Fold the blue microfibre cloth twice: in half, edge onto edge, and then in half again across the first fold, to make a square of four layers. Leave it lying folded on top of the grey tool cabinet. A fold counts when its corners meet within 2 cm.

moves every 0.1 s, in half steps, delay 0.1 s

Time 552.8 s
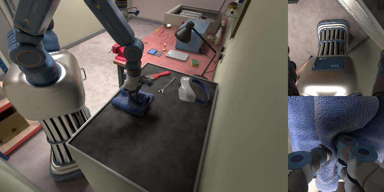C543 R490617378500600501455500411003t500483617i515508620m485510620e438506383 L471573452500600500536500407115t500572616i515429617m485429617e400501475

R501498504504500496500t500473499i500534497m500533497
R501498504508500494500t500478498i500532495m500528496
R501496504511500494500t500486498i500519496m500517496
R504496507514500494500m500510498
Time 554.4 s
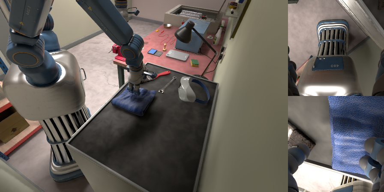C543 R496609391513595527457530415070t500453616i515546617m485545618e432503374 L471573452500600500536500407115t500572616i515429617m485429617e400501475

R482442484487500507500
R470434476486500508500
R459432470484500507500
R451436462484500507500
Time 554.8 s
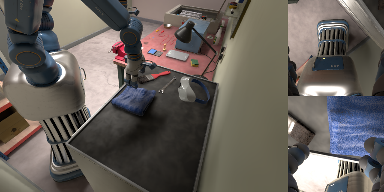C543 R492596387509598517455519413070t500453616i515546617m485546618e422497373 L471573452500600500536500407115t500572616i515429617m485429617e400501475

R448446459486500508500
R449464460486500508500
R456480465486500508500
R463492472487500507500
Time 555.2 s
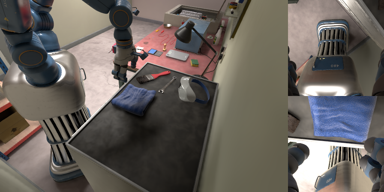C543 R482586380504600508455509411070t500453616i515546617m485546618e413494368 L471573452500600500536500407115t500572616i515429617m485429617e400501475

R473498479489500506500
R483500489493498504500
hold
hold
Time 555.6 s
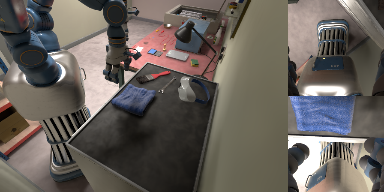C543 R476585375500600500455500411070t500453616i515546617m485546618e409493365 L471573452500600500536500407115t500572616i515429617m485429617e400501475

hold
R500500500
hold
hold
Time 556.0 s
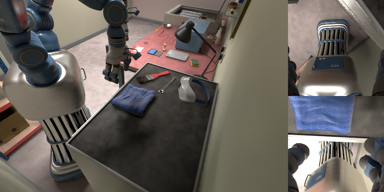C543 R476585375500600500455500411070t500453616i515546617m485546618e409493365 L471573452500600500536500407115t500572616i515429617m485429617e400501475

hold
hold
hold
hold
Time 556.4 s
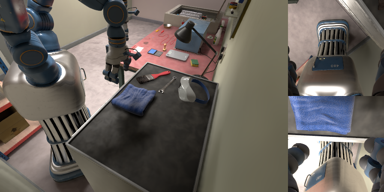C543 R476585375500600500455500411070t500453616i515546617m485546618e409493365 L471573452500600500536500407115t500572616i515429617m485429617e400501475

done
